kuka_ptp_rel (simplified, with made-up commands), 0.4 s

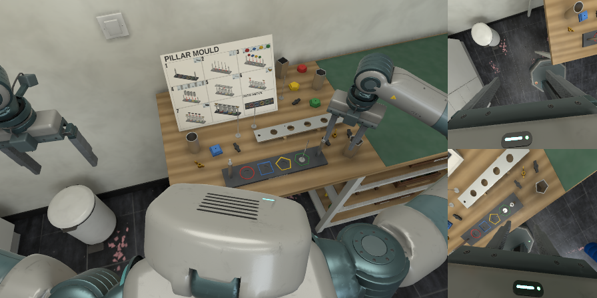R joints 73 70 -55 127 -83 108 -85, 442 -388 196, 0 0 -100, -63 -78 0, 63. L joints 112 68 -76 127 -62 111 -115, 402 358 330, 0 0 -100, 0 -100 0, 128. Torso joints 713. Base. Camera 3 -10 897, 55 -3 -83, -13 -99 -5

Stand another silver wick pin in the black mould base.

R: PTP_REL {A1 9.77, A2 -11.62, A3 -14.17, A4 -10.12, A5 -2.88, A6 -4.48, A7 3.75}
R: GRIP(48.7)
L: PTP_REL {A1 0.22, A2 -0.03, A3 0.12, A4 0.01, A5 0.26, A6 0.15, A7 0.15}
SET_torso({t1 -1.4})
